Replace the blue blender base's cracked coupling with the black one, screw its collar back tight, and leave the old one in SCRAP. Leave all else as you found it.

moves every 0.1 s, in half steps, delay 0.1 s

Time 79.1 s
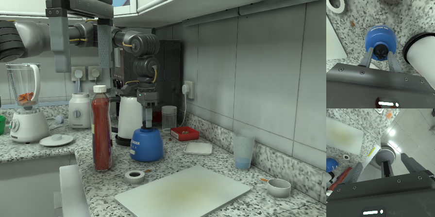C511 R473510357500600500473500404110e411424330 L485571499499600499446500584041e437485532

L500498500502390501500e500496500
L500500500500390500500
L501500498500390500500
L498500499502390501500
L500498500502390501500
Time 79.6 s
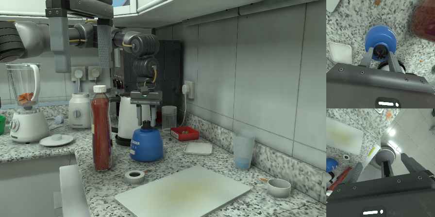C511 R473510357500600500473500404110e410424330 L485571499500600499401500511041e437486532

L500500500500390500500e500502500
L500500500500390500500
L498500499500390500500
L498500499500390500500
L500498500500390500500e501500498
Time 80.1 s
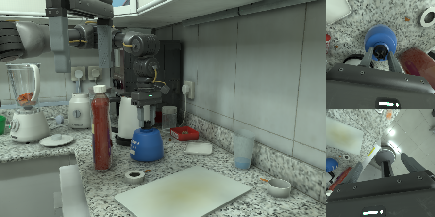C511 R473510357500600500473500404110e411424330 L485571499500600500436500423041e437487532

L500500500502390501500
L500498500502390501500
L498500499500392500500
L498500499500426500500
L498500499500468500500
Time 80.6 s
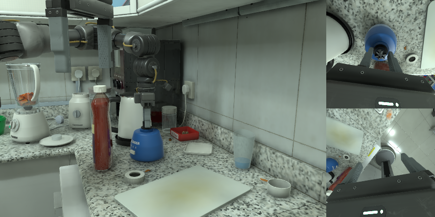C511 R473510357500600500473500404110e411424330 L485571499499600500535500406041e437488532

hold
L500500500500500500460
L500500500500500500460
L500500500500500500460
hold
hold
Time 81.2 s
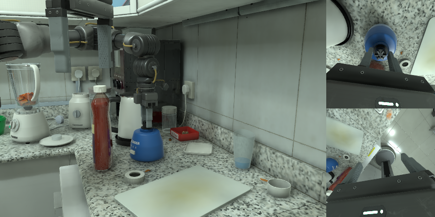C511 R473510357500600500473500404110e411424330 L485571499499600500542500409041e437488532

L500498500500500500465
L500498500500504500500
L500498500500536500500e501494498
L500500500500578500500
L500500500500604500500
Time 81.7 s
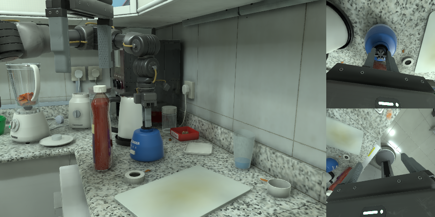C511 R473510357500600500473500404110e410424330 L485571499499600500517500401029e437488532

L500500500498610499500e497492501
L500500500498608499500
L499500497500608500500
L499500497500610500500
L499500497497612501500
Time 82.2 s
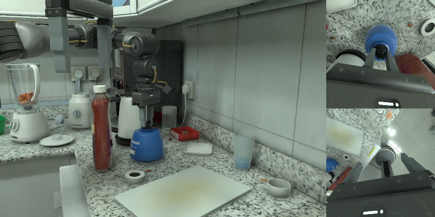C511 R473510358500600500473500404110e410425330 L485571499500600501428500431029e437487532

L498500499497612501500e501496498
L498500499499610502500
L498500499499610502500
L498500499499610502500
L498500499499610502500e501492498
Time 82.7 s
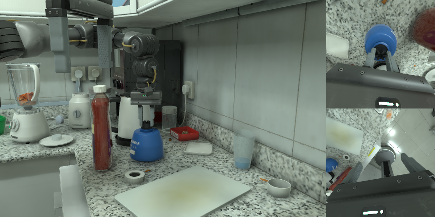C511 R473510357500600500473500404110e411424330 L485571499500600500403500523029e437486532

L498500499499612502500
L498500499499610502500
L498500499499608502500
L498500499499610502500e501492498
L498500499499612502500
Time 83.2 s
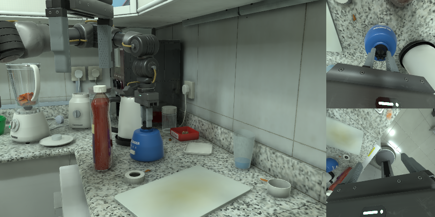C511 R473510357500600500473500404110e410424330 L485571499500600500465500594029e437485532

L498500499501612503500
L498500499500610500500
L498500499500610500500e501492498
L498500499500610500500
L498500499500612500500
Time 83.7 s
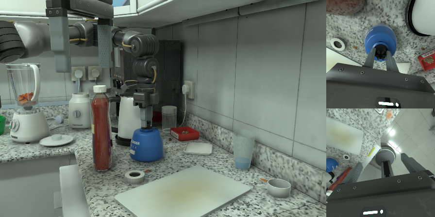C511 R473510357500600500473500404110e410424330 L485571499500600500560500580029e437483531

L498500499500610500500
L498500499500610500500
L498500499500610500500e501490498
L498500499500610500500
L498500499500608500500
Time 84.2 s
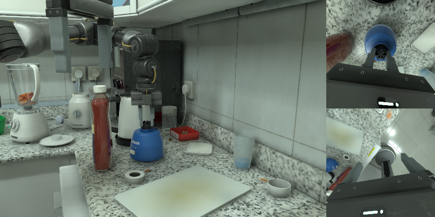C511 R473510357500600500473500404110e410424330 L485571499500600500600500505029e437483531

L498500499499576502500
hold
L498500499500508500500
hold
hold
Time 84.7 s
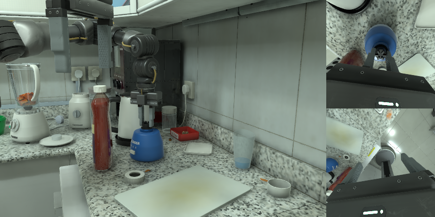C511 R473510357500600500473500404110e410424330 L485571499500600500592500461029e438482531

L498500499500498500513
hold
hold
hold
L500498500500484500500
L502498501500444500500
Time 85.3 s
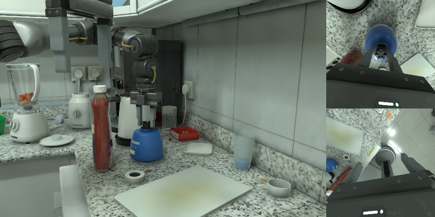C511 R473510357500600500473500404110e410424330 L485571499500600500592500462042e438482531

L500500500500408500500e500502500
L501500498500392500500
L501498498500390500500
L500498500500390500500
L500500500500390500500e500500500
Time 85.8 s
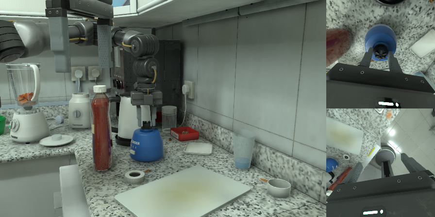C511 R473510357500600500473500404110e410424330 L485571499500600500590501544042e437484531

L500500500502390501500
L500498500502390501500
L498500499500390500500
L498500499501390498500
L500500500501390498500e501500498
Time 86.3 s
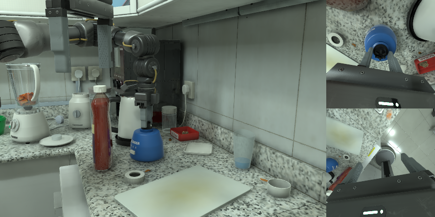C511 R473510357500600500473500404110e410424330 L485571499499600500522500597042e437484531

L500500500502388501500
L500498500500390500500
L500498500500390500500
L498500499500390500500
L500500500500390500500e500502500
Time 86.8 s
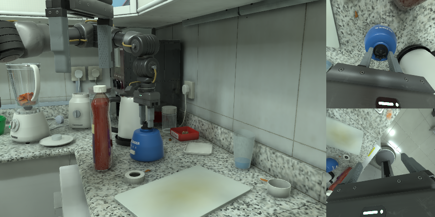C511 R473510357500600500473500404110e410424330 L485571499500600500424500565042e437486532

L500500500500390500500
L500500500502388501500
L498500499502390501500e504500497
L500498500500390500500
L500498500500390500500
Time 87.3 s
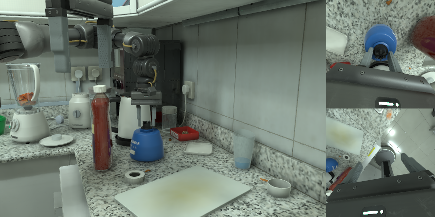C511 R473510357500600500473500404110e411424330 L485571499499600500404500472042e437486532

L497500501500390500500
L498500499500388500500
L500500500500388500500e501500498
L500500500500390500500
L501498498500390500500
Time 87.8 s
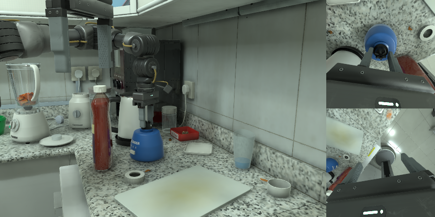C511 R473510357500600500473500404110e411424330 L485571499500600500470500404042e437487532

L498500499502390501500
L500498500502408501500
L500500500500448500500e501498498
L500500500500482500500
hold
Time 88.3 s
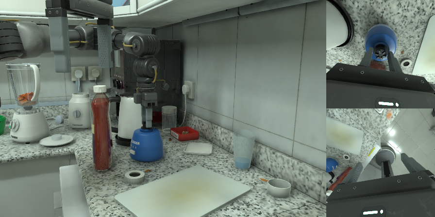C511 R473510357500600500473500404110e411424330 L485571499499600500541500409042e437488532

L500498500500500500460
L500498500500500500460
L500500500500500500460
hold
L498500499500518500500
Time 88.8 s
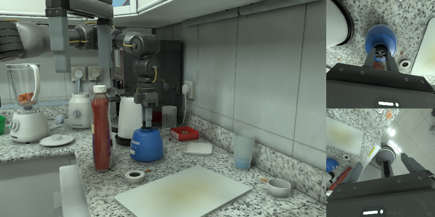C511 R473510357500600500473500404110e411424330 L485571499499600500542501409029e437488532

L498500499498558499500
L498502499498592499500
L498502499500608500500e501494498
L497502501498612499500
L497502501497610501500
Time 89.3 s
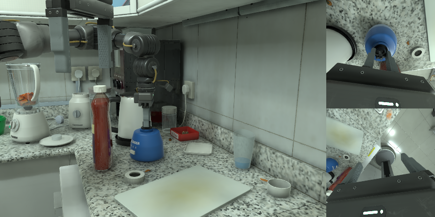C511 R473510357500600500473500404110e411424330 L485571499500600501488501401029e437487532

L499502502499610502500
L499502502499610502500e500492500
L499502502499610502500
L499502502499610502500
L499502502499610502500
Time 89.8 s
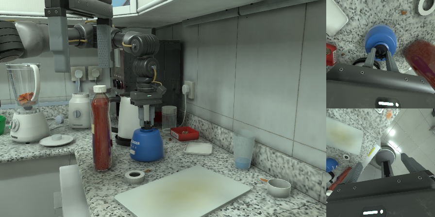C511 R473510357500600500473500404110e410424330 L485571499500600500410500456029e437486532

L499502502499612502500
L499502502499610502500e501490498
L499502502499608502500
L499502502499610502500
L499502502499612502500
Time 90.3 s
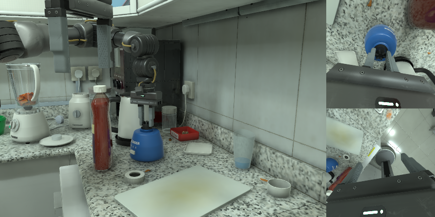C511 R473510357500600500473500404110e410424330 L485571499500600500419500558029e437485532

L499502502502610501500
L499502502502608501500
L499502502500610500500e502488496
L500502500500612500500
L500502500500610500500
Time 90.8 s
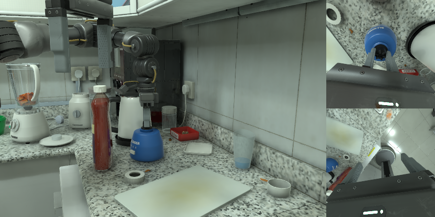C511 R473510357500600500473500404110e410424330 L485571499500600500494500600029e437484532

L500502500500612500500
L500504500500610500500
L500506500500612500500
L500506500500610500500e505496496
L500506500500610500500
